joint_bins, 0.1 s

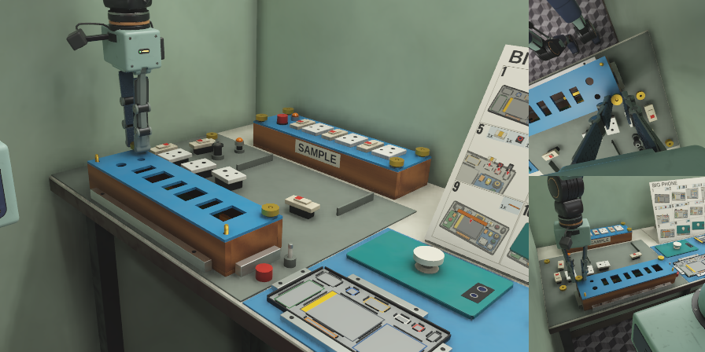R joints -33 33 -6 117 7 29 29, 410 202 883, 1 1 -100, 12 99 1, 23. Torso joints 393. Base. Camera -69 -619 1200, 64 67 -38, 73 -68 2

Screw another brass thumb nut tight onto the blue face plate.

120 129 118 127 141 130 161 26 128 128 128 128
